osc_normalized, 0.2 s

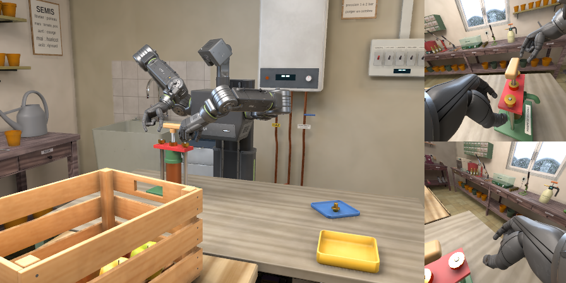R 531 -77 1070, 43 24 -87, 50 -87 0, 22, tips 12 15 105, 13 63 105, 5 36 62, -9 34 55, -18 33 50. L 591 118 1060, -40 -30 -86, -58 82 -1, 22, tips 12 -15 105, 13 -63 105, 5 -36 62, -8 -34 56, -18 -33 50. Base. Camera 1690 732 1302, -88 -42 -20, -43 90 1

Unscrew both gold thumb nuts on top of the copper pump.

[0.028, 0.140, -0.034, -0.001, -0.001, -0.206, 0.45, 0.000, 0.000, 0.000, 0.000, 0.000, 0.000, 0.000, 0.000, 0.000, 0.000, 0.000, 0.000, 0.000, 0.000, 0.000, -0.011, -0.059, -0.005, -0.008, -0.012, -0.049, 0.45, 0.000, 0.000, 0.000, 0.000, 0.000, 0.000, 0.000, 0.000, 0.000, 0.000, 0.000, 0.000, 0.000, 0.000, 0.000, 0.000, 0.000, 0.000]
